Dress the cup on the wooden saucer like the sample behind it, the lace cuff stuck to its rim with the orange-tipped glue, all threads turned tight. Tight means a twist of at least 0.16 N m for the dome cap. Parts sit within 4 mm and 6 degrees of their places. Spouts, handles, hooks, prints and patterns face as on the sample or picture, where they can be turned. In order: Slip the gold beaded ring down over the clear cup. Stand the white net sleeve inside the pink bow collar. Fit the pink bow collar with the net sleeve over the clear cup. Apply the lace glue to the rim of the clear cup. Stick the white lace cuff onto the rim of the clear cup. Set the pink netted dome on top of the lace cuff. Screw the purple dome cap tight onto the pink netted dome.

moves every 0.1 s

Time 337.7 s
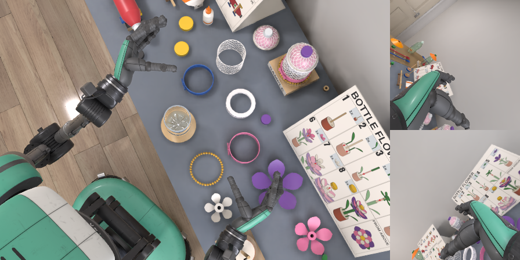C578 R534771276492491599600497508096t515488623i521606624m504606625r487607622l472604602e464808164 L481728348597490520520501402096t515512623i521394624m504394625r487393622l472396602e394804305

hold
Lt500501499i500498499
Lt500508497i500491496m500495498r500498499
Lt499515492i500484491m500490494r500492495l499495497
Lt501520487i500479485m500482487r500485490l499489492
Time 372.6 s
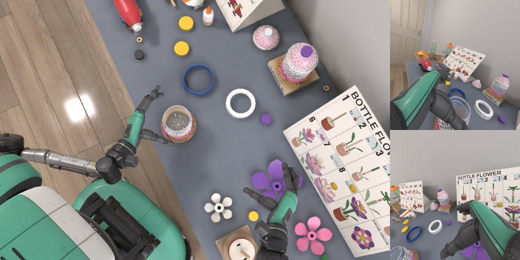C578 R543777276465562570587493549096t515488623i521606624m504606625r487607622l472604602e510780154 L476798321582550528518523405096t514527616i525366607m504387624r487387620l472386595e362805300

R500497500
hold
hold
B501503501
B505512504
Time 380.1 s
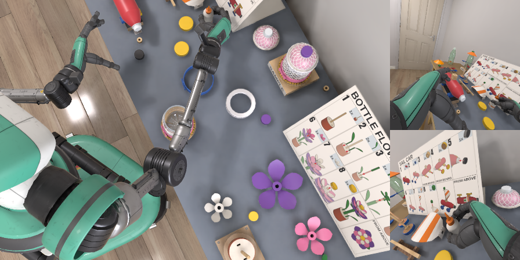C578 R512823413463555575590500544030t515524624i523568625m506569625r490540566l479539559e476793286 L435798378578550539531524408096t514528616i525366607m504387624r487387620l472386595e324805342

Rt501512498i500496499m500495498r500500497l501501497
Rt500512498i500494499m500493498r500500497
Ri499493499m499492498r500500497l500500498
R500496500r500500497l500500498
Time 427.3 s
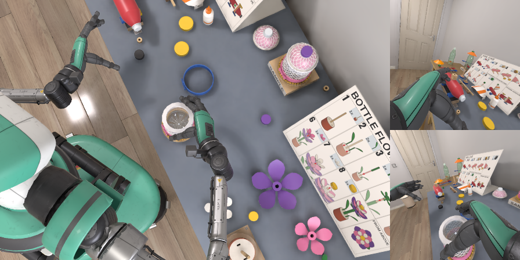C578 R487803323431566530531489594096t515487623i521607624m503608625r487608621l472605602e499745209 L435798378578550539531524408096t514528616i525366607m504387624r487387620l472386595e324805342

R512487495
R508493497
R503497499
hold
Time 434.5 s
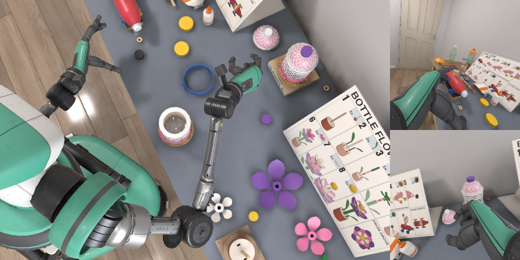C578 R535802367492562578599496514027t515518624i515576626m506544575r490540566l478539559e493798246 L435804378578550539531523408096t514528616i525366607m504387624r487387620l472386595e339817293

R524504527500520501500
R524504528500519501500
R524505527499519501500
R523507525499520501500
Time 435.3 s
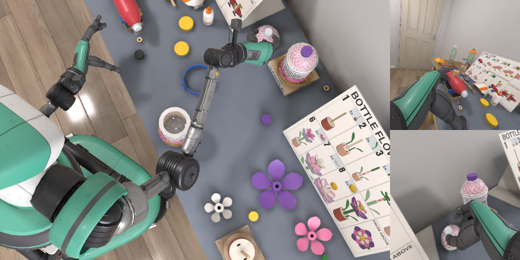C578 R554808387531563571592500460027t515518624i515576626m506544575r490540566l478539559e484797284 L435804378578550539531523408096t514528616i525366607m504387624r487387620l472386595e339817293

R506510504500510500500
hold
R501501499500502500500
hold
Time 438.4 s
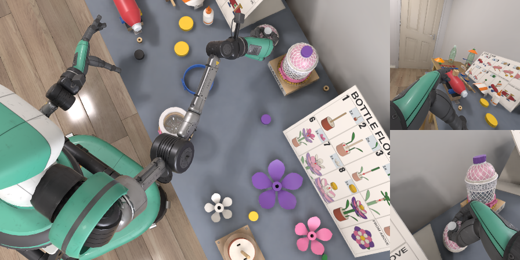C578 R558818394534563570590500456011t515528624i515563625m506544568r490540560l479540554e482791294 L435804378578550539531523408096t514528616i525366607m504387624r487387620l472386595e339817293

R486478482501487500500t501506499m500500497r500501498l500501499e512520462
R480479476501483500500t501508498i501493498l500501499
R476480471501481500500t501509498i501491498m500501498r500501498l500501498
R474483469500481500500t501511497i501490497m500501498r500501498
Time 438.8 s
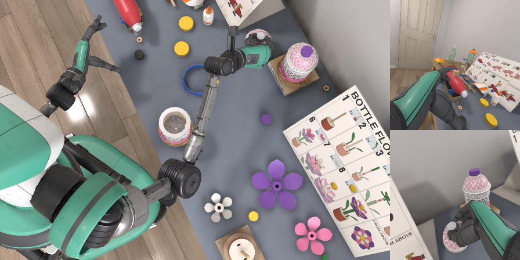C578 R549810385519563576597500476010t515528624i515563625m507544565r490541558l478541552e486800276 L435804378578550539531523408096t514528616i525366607m504387624r487387620l472386595e339817293

R473485469500481500500t501512497i502488497
R473487469500481500500t501513497i502487496r499501499l500501499e513502449
R473487469501480501500m500500499r499501499
R473487469501480501500t501515496i502486495
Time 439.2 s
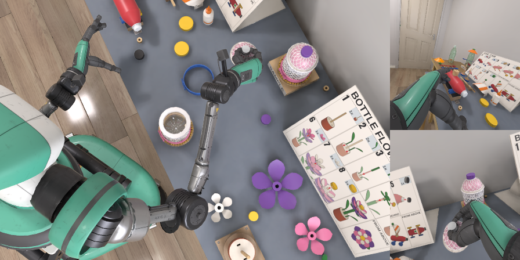C578 R536805372498563578600500503010t515528624i515563625m507545563r490542556l478542551e490801255 L435804378578550539531523408096t514528616i525366607m504387624r487387620l472386595e339817293

R473486470501480500500i502486496
R473486470500481500500
R473486470500481501500e512475454
R473487469500480501500e512469455
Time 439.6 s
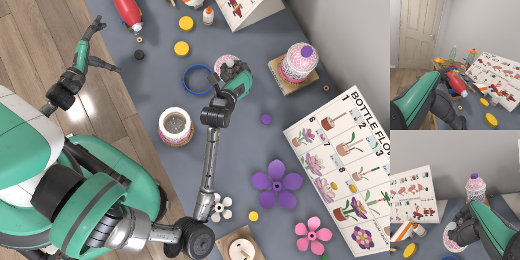C578 R524800360477563574595500530010t515529624i515563626m507545563r489543556l478542551e494795236 L435804378578550539531523408096t514528616i525366607m504387624r487387620l472386595e339817293

R474487469501480500500e511465456
R474487470501481500500e509461459
R474486470501481501500e507457462
R474486470500481501500e503457466
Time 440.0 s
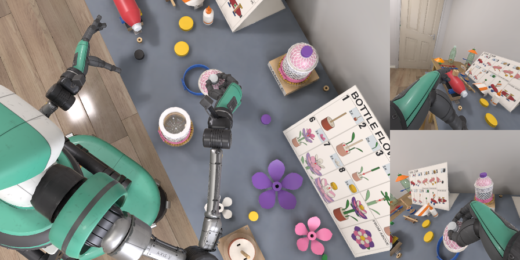C578 R511795347458563565583500555010t515529624i515563626m507545563r489543556l478542551e498779219 L435804378578550539531523408096t514528616i525366607m504387624r487387620l472386595e339817293

R473487471500481500500e497471472
R473485472501481500500e489493479
R473487471501481501500
R473486471501481501500
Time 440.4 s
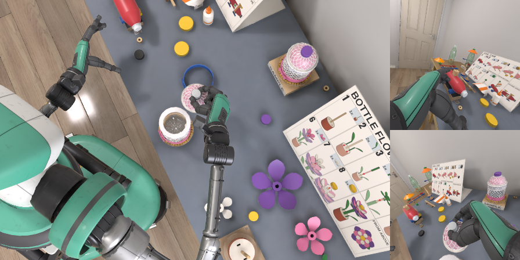C578 R498790335441563551565500576010t515529624i515563626m507545563r489543556l478542551e493775209 L435804378578550539531523408096t514528616i525366607m504387624r487387620l472386595e339817293

R473488472500480500500
R475489473500480500500
R478493477501482500500
R483499483501485501500
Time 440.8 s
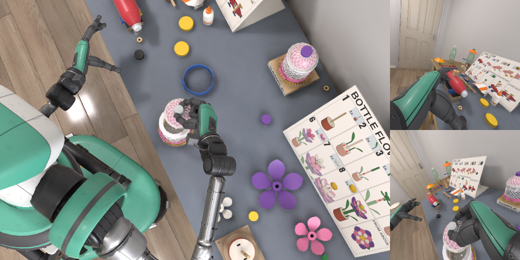C578 R486786324430564533543500590010t515529624i515563626m507545563r489543556l478542551e488781207 L435804378578550539531523408096t514528616i525366607m504387624r487387620l472386595e339817293

R490504489500488501500
R495507494500493501500t502512497i502488496
R499506498500497500500t502507499i501492498
Rt502506499i501493498m500500501r500500501
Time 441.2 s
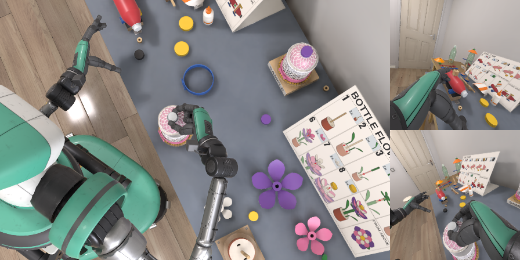C578 R483788321426563525532500595010t515528624i515563626m507545563r489543556l478542551e487782207 L435804378578550539531523408096t514528616i525366607m504387624r487387620l472386595e339817293

R500501500i501494498m500500502l501499501
Rt500507498
Rr500500501l501499501
R500501500
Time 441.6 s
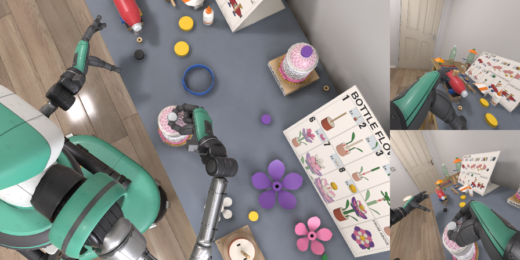C578 R483789321426563525532500595011t515528624i515563625m507545564r490542557l478541552e487782207 L435804378578550539531523408096t514528616i525366607m504387624r487387620l472386595e339817293

R500504500
R501508500501500499500
R501510500
R501510500501500499500
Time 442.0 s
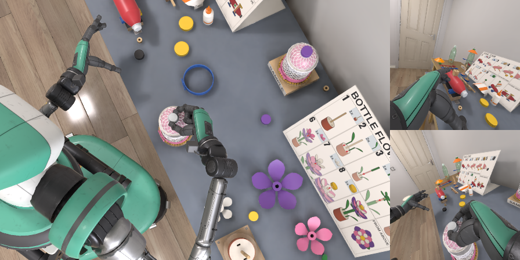C578 R483792321427563525532499595011t515528624i515563625m507545564r490542558l479541552e486783207 L435804378578550539531523408096t514528616i525366607m504387624r487387620l472386595e339817293

R501510500
R500509500501500500500e498500498
R500507501
R500505500
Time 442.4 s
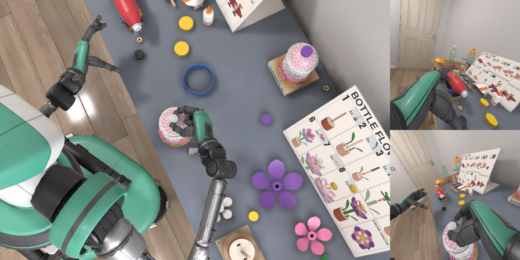C578 R483795321427563526532498595011t515528624i515563625m507545564r490542558l479541552e485784206 L435804378578550539531523408096t514528616i525366607m504387624r487387620l472386595e339817293

R500504500
hold
R500501500
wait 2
Rt500503499i500496499
Rt499500500i499500500
Rt500499500i500501500
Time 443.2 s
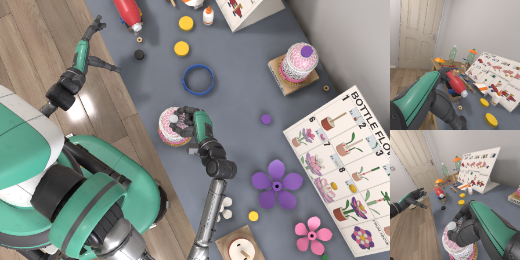C578 R484797321427563526532498595013t516527624i515565625m507545564r490542558l479541552e484784206 L435804378578550539531523408096t514528616i525366607m504387624r487387620l472386595e339817293

Rt500498500i500502500
Rt500498500i500502500
Rt500497500i500503500
Rt499491500i500509500m500500502r500499502l500499502
Ri500509500m500499506r500498504l500499504
Rt500495500m500499507r500498504l500499503
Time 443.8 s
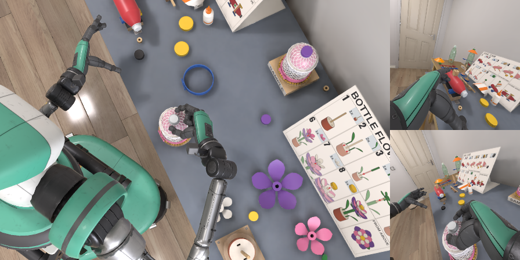C578 R484797321427563526532498595025t515519624i515574625m507544569r490541561l478540555e484784206 L435804378578550539531523408096t514528616i525366607m504387624r487387620l472386595e339817293

Rt500499500r500498503
Rm500500504r500499503l500500502
hold
R500498500r500500502
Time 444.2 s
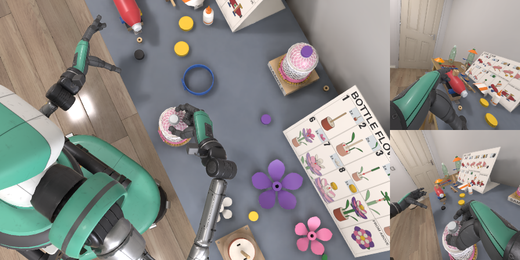C578 R483797321427563526532498595026t515518624i515575625m507544574r490539564l478540557e484784206 L435804378578550539531523408096t514528615i525366607m504387624r487387620l472386595e339817293

R501494500l501500502
R504490499r500501501
R508486497r500501501
R512486496
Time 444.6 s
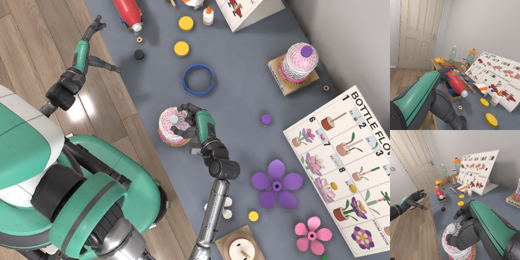C578 R486792320427563526532498595026t515518624i515575625m507544574r490540566l479540559e485784207 L435804378578550539531523408096t514528616i525366607m504387624r487387620l472386595e339817293

R513488495
R511492496l500499501
hold
hold
